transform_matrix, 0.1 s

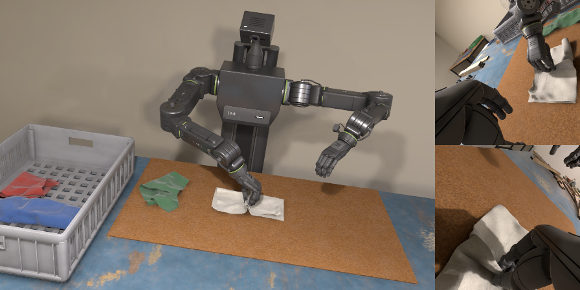R 547 56 14, 0 0 -100, 0 100 0, 1, tips 12 29 106, 19 43 106, 3 43 106, -11 39 102, -24 40 92. L 506 290 147, 10 -10 -99, -70 70 -14, 40, tips 13 -13 104, 17 -65 105, 4 -66 105, -11 -66 102, -23 -67 91. Base. Camera 1860 22 807, -91 -7 -41, -12 99 10
right matrix: -1.000 -0.002 0.003 0.547 -0.002 1.000 -0.005 0.056 -0.003 -0.005 -1.000 0.014; gripper: 0.001; thumb: 0.012 0.029 0.106; index: 0.019 0.043 0.106; middle: 0.003 0.043 0.106; ring: -0.011 0.039 0.102; little: -0.024 0.040 0.092
left matrix: -0.704 -0.703 0.097 0.506 -0.710 0.697 -0.103 0.290 0.005 -0.141 -0.990 0.147; gripper: 0.040; thumb: 0.013 -0.013 0.104; index: 0.017 -0.065 0.105; middle: 0.004 -0.066 0.105; ring: -0.011 -0.066 0.102; little: -0.023 -0.067 0.091
base: 0.000 0.000 0.000

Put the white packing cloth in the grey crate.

right matrix: -1.000 -0.002 0.001 0.546 -0.002 1.000 -0.005 0.056 -0.001 -0.005 -1.000 0.015; gripper: 0.000; thumb: 0.014 0.048 0.099; index: 0.017 0.034 0.102; middle: 0.004 0.038 0.103; ring: -0.011 0.038 0.102; little: -0.023 0.040 0.092
left matrix: -0.704 -0.704 0.097 0.506 -0.710 0.697 -0.103 0.290 0.005 -0.141 -0.990 0.147; thumb: 0.013 -0.013 0.105; index: 0.018 -0.065 0.105; little: -0.023 -0.068 0.092
